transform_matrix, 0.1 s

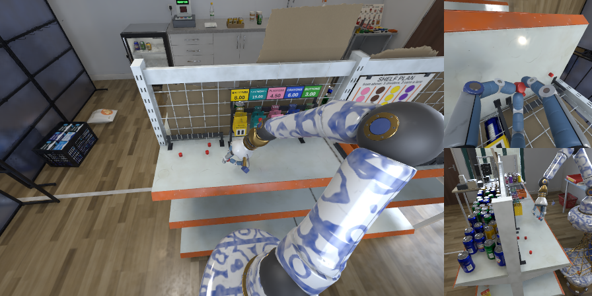R 494 62 94, 26 46 -85, 47 71 52, 10, tips 0 -13 133, 14 7 152, -9 5 131. Base. Camera 19 142 682, 68 -8 -73, -11 -99 0
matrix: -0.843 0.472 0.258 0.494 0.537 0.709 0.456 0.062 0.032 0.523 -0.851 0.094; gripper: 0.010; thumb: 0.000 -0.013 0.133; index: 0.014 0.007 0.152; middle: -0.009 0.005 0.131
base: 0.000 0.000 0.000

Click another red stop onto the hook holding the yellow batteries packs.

matrix: -0.833 0.232 0.502 0.512 0.481 0.753 0.449 0.041 -0.273 0.616 -0.739 0.132; gripper: 0.000; thumb: 0.000 -0.013 0.132; index: 0.008 0.003 0.150; middle: -0.008 0.006 0.131
